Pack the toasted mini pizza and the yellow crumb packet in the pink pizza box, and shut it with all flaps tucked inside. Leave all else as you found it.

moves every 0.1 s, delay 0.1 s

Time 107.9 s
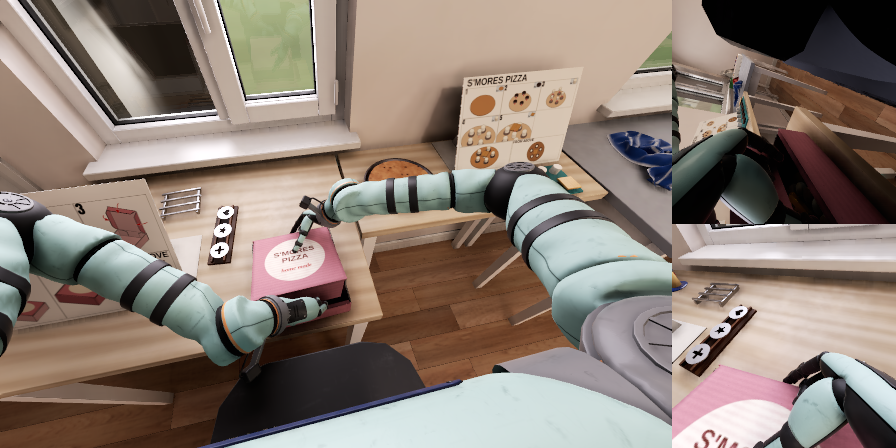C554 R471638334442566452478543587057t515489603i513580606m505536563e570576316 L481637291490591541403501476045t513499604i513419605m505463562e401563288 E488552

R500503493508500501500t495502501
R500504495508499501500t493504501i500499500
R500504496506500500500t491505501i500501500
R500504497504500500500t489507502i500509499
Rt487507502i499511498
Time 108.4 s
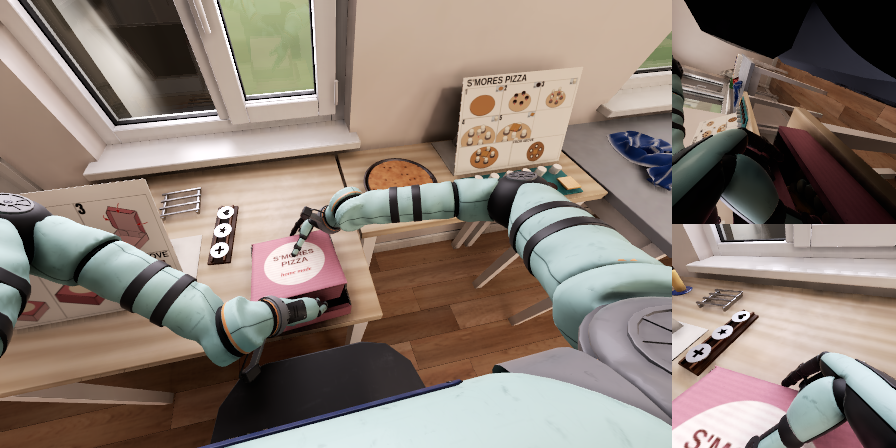C553 R472639334441570459477534591059t521485602i514577606m505536563e572579315 L481638291491591541403501476045t514500604i513419605m505463562e400563288 E488552

Rt486509503i499508498
Rt485510503i500504499 Lm500500501
Rt484511502i500502499 L499497499
R500503497t483512502 L499497499498500500500
Rt482513502 L500497499495500499500i499500500
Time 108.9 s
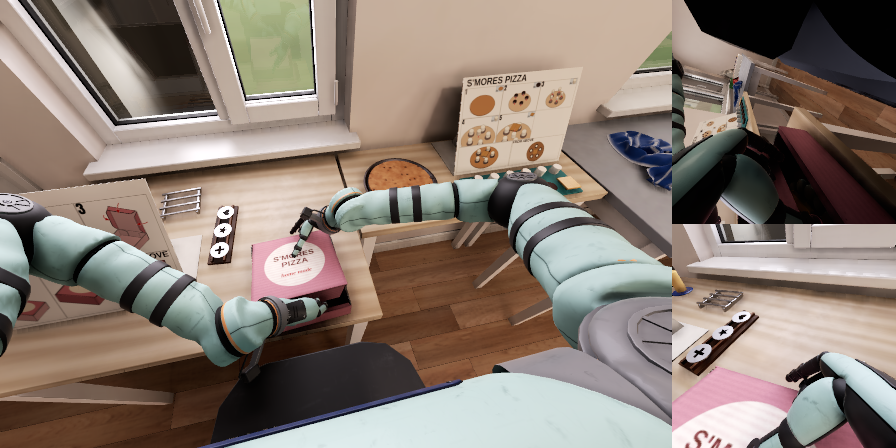C553 R471639333441570459477534591063t519486602i513587605m505536563e572579315 L481638291491591540403501476045t514499604i513419605m505463563e400563288 E488552

Rt484511501 L500497498492500498500
Rt488507500 L500498498491500498500m500500499
Rt492504500i500504499 L500498499491500498500
Rt495503500 L500498498490499498500
Rt496502500 L500498497492499498500
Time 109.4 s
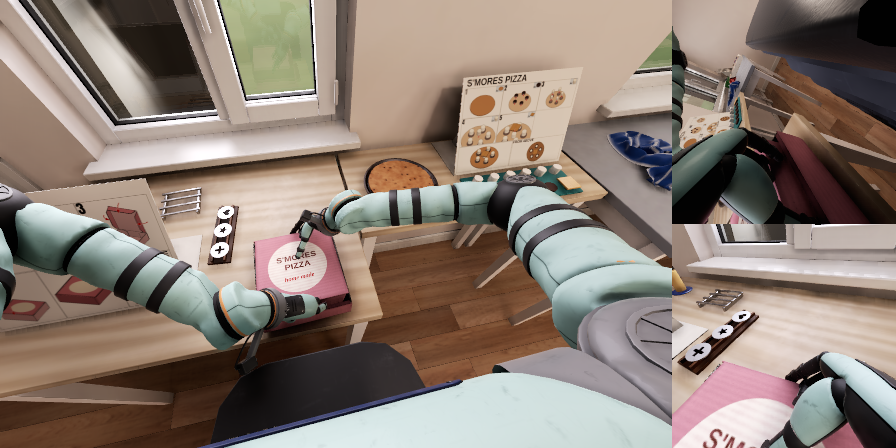C553 R471640333441570460477533592055t507494604i513588604m505536563e572580314 L481637290494596526403500475045t511499604i512419605m505463562e400558288 E488552

Rt497501500 L500498497494500498500t501502500
Rt498500499 Lt502503500i501500500
Rt498500499
Rt500499499i500499500 Lt501502500
Rt501498499
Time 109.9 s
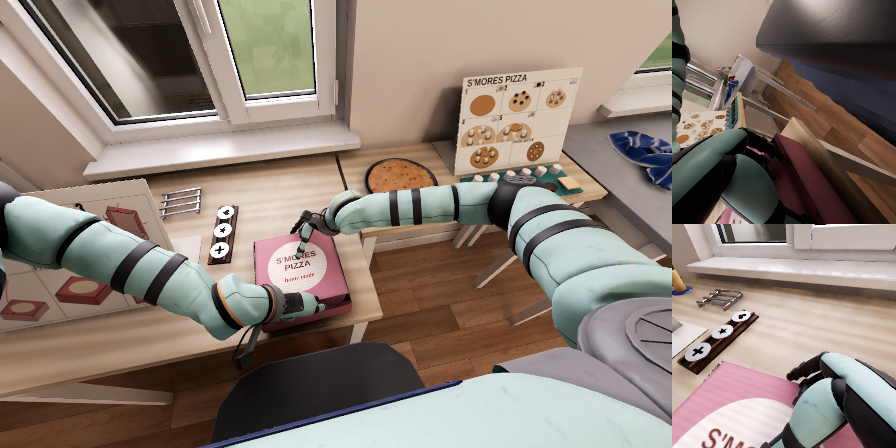C553 R472640333441571460477532592057t508493603i513589604m505536563e572580314 L481637289496598519403500475047t512501604i513419605m505463562e399555288 E488552

Rt501498500
Rt501498499
hold
Rt502499500
Rm500500499
R500499499t503499501
hold
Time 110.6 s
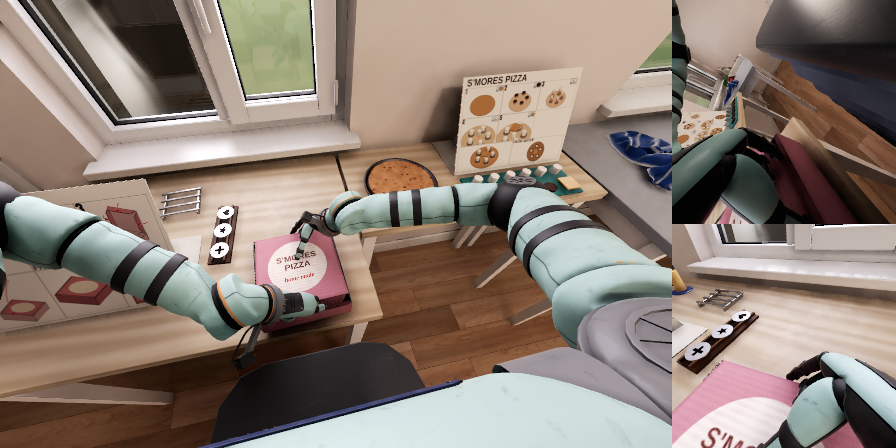C553 R472640333441571461477532592060t511489603i513589604m505536562e573580314 L481637289496598519403500475048t513502604i513419605m505463562e399555288 E488552

hold
Rm500501500
hold
hold
Rm500500501
hold
hold
hold
hold
hold
hold
hold
hold
hold
hold
Rm500499500
hold
hold
hold
hold
Rm500501500
hold
hold
hold
hold
hold
hold
hold
hold
hold
Rm499500500
hold
hold
hold
Rm501500500
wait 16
Rm500499500
hold
hold
hold
hold
Rm500501500
hold
hold
hold
hold
hold
hold
hold
hold
hold
hold
hold
hold
hold
hold
hold
R500499498501500500500 L501498498
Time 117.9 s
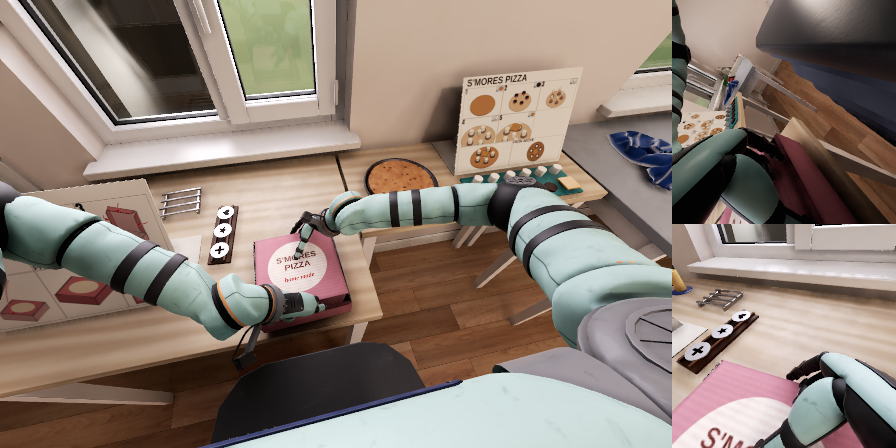C553 R472640333441571461477532592060t513489603i513589604m505537562e573580314 L481637289496598519403500475048t513502604i513419605m505463562e399555288 E488552

R501499498503500500500 L502498497500501500500
R502500497504500501500 L502497496
R502500497505501501500 L502496496501501501500
R502499498505501501500 L502495496
R501500497505500501500e502505497 L501494496501501500500
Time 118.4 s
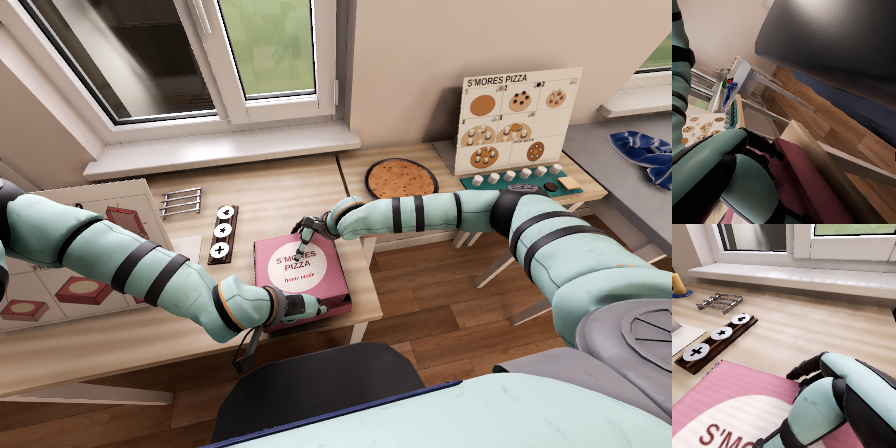C553 R472640333441572465477526594061t514489603i513589604m505537563e574583312 L482636287495598519403500476048t513502604i513419605m505463562e400555289 E488552

R500501497505500501500t497500500 L501493496
R500501497505500501500t496500500 L501493496501500500500
R500501498505500500500 L500494497
R500501498504500500500t495500500 L500495498501500501500
Rt495501500
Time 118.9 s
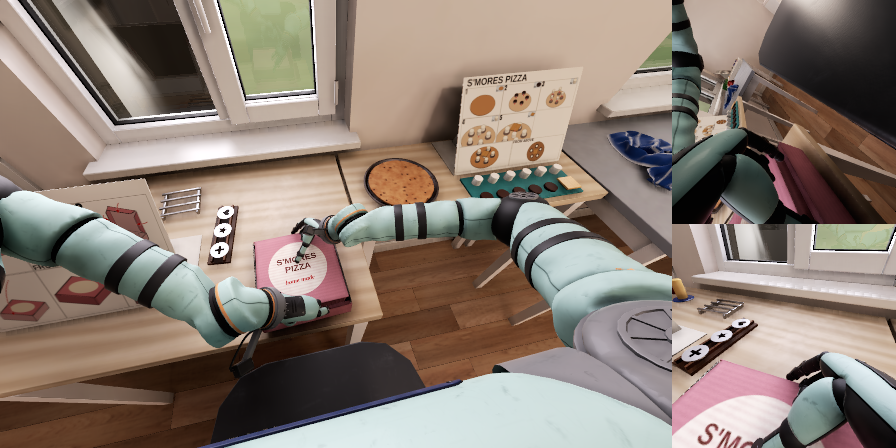C553 R472641332440574471477518596061t515489603i513589604m505537563e575586310 L482633286495598521403500477048t513502604i513419605m505463562e400554289 E488552

Rt495501500 L501498499
R500500499501500500500t495501500
Rt494501500
hold
Rt494502500
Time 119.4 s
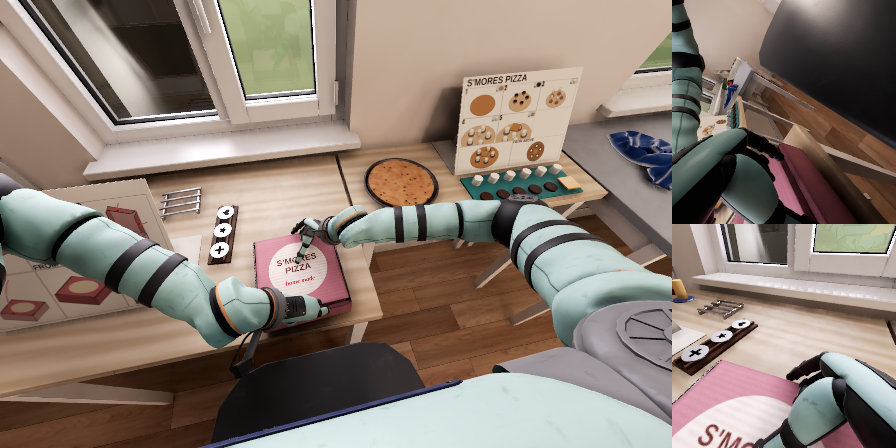C553 R472641332440575472477517596061t514489603i513589604m505537563e575587310 L483633286494598521403500477048t513502604i513419605m505463562e400553289 E488552

R501500499
hold
hold
Rt495502500
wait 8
Rt495503500
hold
hold
hold
hold
hold
Rt495503499
hold
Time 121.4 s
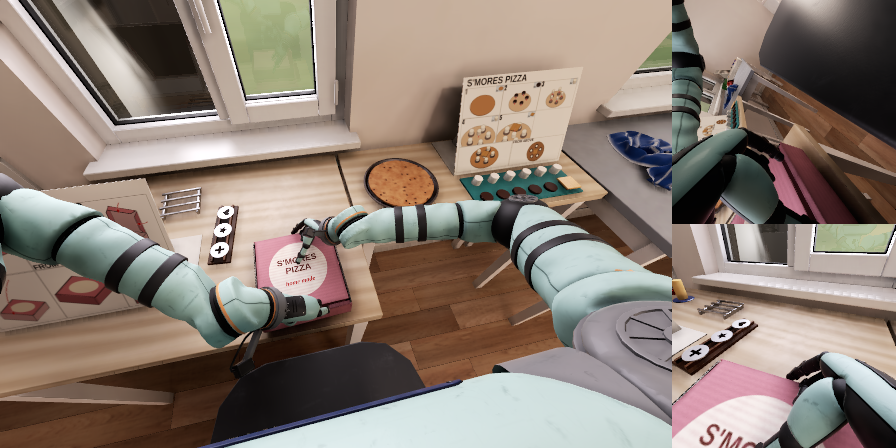C553 R472641332440575472477517596060t513489603i513589604m505537563e576587310 L483633286495598521403500477048t513502604i513419605m505463562e400553289 E488552

Rt494504499
R500500500502500500500t496505500
R500501500503500501500t498504501
R501501499504500501500t497505501
R501501499504500501500t498504501
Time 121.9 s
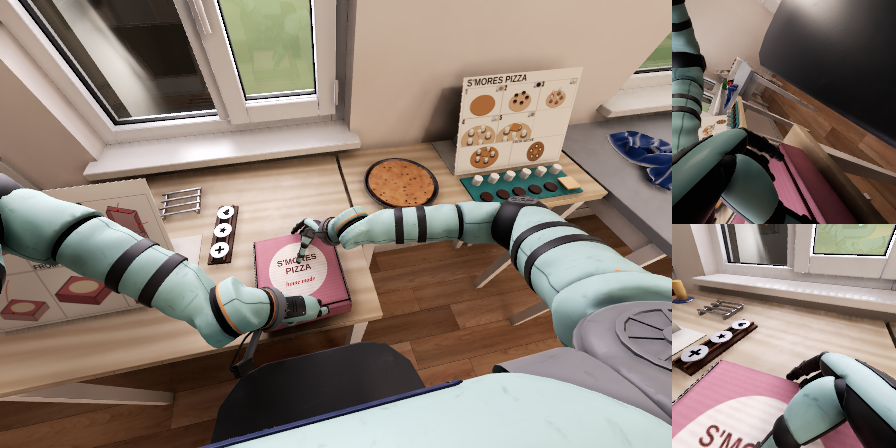C553 R472641332439575473477516596060t512490602i513589604m505537563e576588309 L483633286495598521403500477048t513502604i513419605m505463562e400553289 E488552

R500502499503500500500t499504500
Rt501503500
Rt497504500
Rt498504501
Rt496504501
R499500500t500503501
Rt496504501
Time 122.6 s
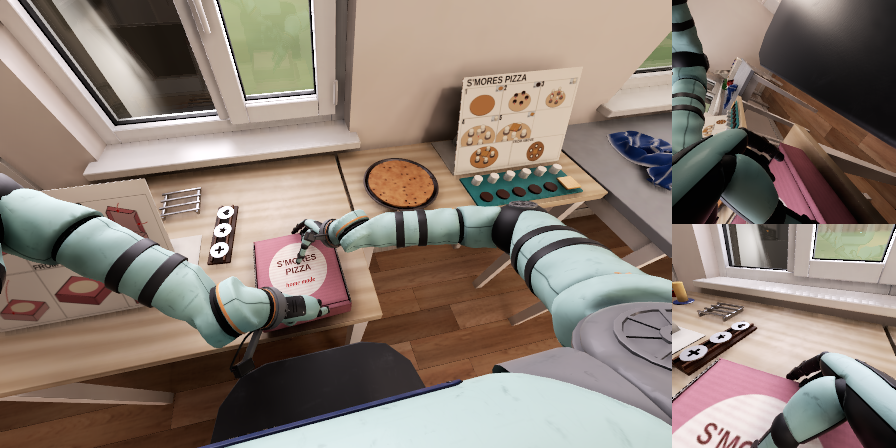C553 R472642332439576476477512596060t514490602i513589604m505537563e576589308 L483633286494598521403499477048t513502604i513419605m505463562e400553289 E488552

Rt500504501
Rt496504501
hold
Rt497504500
Rt496504500
Rt498504500
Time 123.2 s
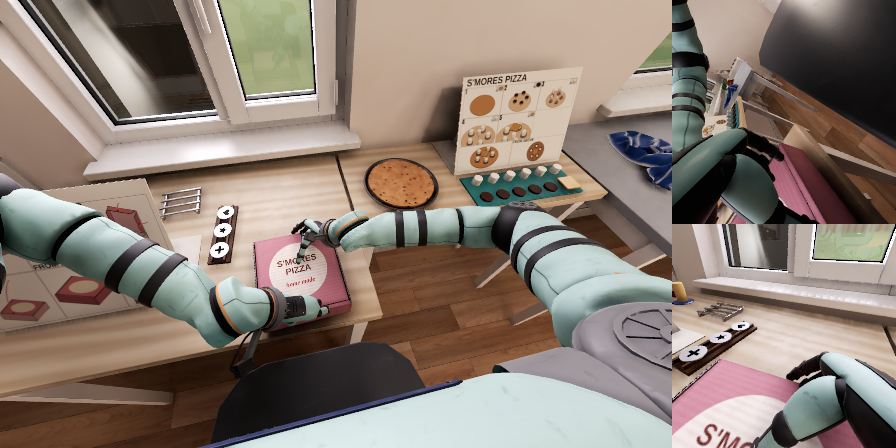C553 R472642332439576476477512597060t514490602i513589604m505537563e576589308 L483633286494598521403500477048t513502604i513419605m505463562e400553289 E488552

Rt496504501
Rt497504501
Rt500504501
hold
Rt498504501
Rt497504501
Rt496504500
Rt497504500
Rt500504501
Rt496504501
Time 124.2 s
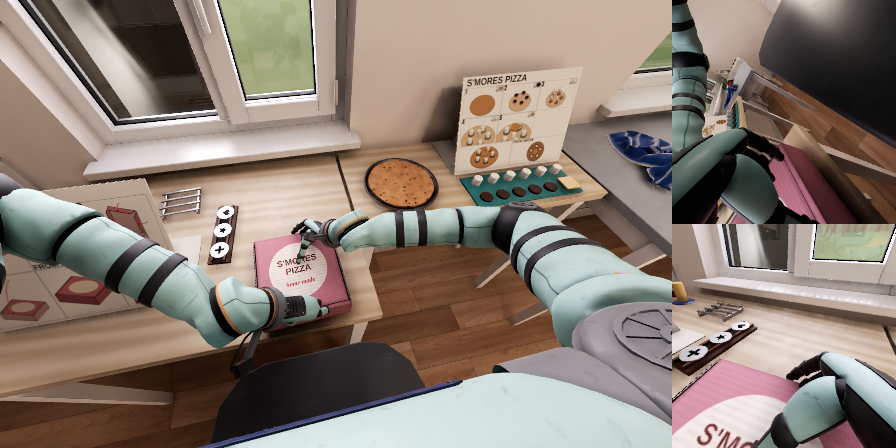C553 R472642332439576476477512597060t514490602i513589604m505537563e576589308 L483633286494598521403500477048t513502604i513419605m505463562e400553290 E488552

Rt500504501
Rt496504501
Rt497504500
Rt496504501
Lt500501501i500498501
R499497500t497504501 L499497499t500507500i500493500
R499492501 L498495500501500499500t500508499i500493499
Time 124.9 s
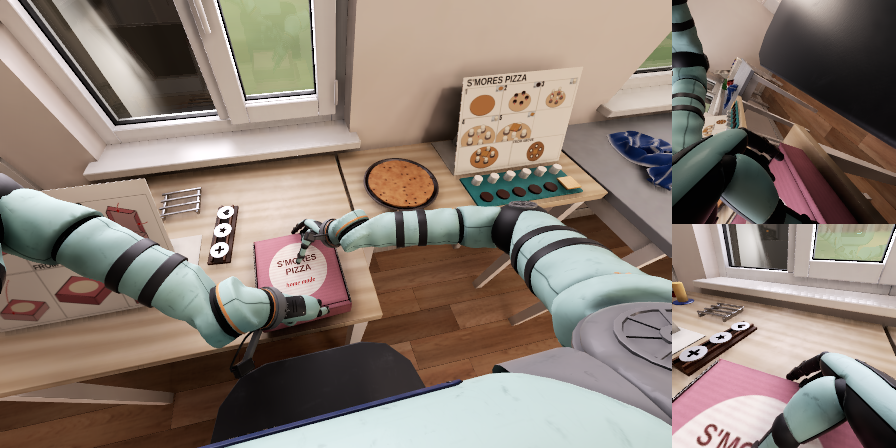C553 R472641332439576476477512597060t514490602i513589604m505537563e576589308 L482633286494598521403500477050t513503605i513417605m505463562e400553289 E488552

R499483501t497504500 L495491503
R500475500t500499501 L490486507e492478496
R506468499500498501500t502496501 L483483511499500500500
R513462497500496501500t501496500e516469509 L478481513
R523463496499493501500t499498500 L476482514499500500500
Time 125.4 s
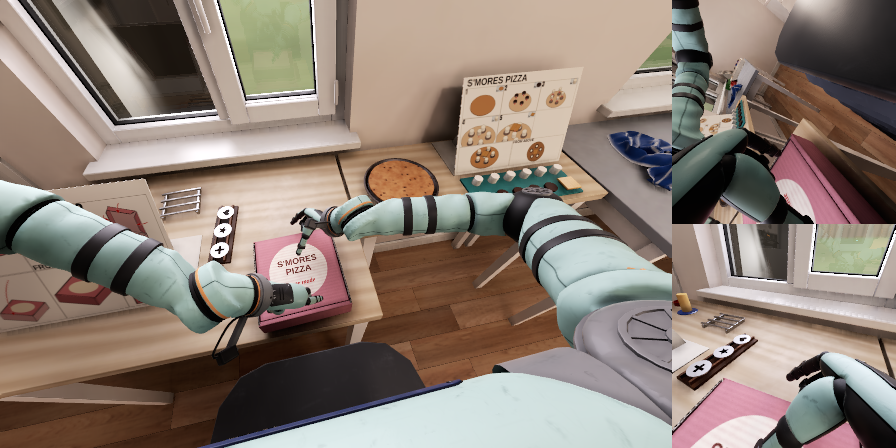C553 R473631333439575476476511596058t511491603i513589604m505537563e579583310 L478627289496598521403501477060t513510603i513411604m505463562e396545287 E488552

R533467495498490501500t501499500 L477485513
R538468495498489501500 L478487512
R539469495497488501500 L478488511
R534473496497490501500 L481489509
R527478497498492501500 L485491507
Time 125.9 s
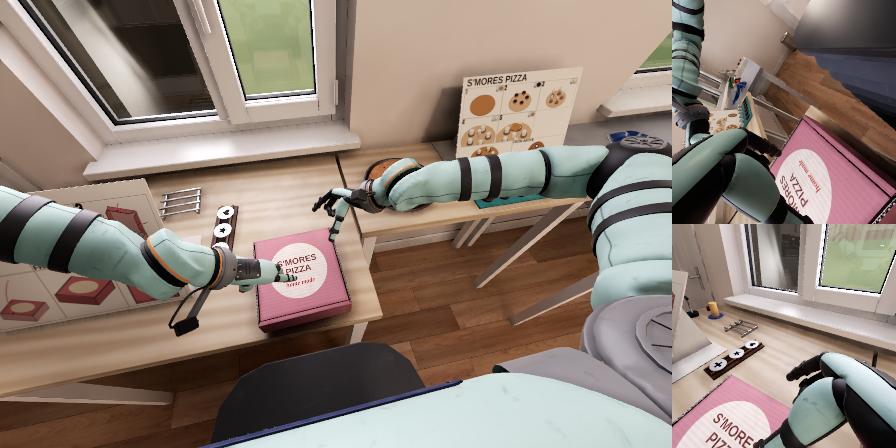C553 R493612330443573463458513590060t513489603i513589604m505537563e595559309 L464619297496598521403501477060t513510603i513411604m505463562e387530277 E488552

R516486498499495500500 L491495504
hold
L499499500
hold
hold
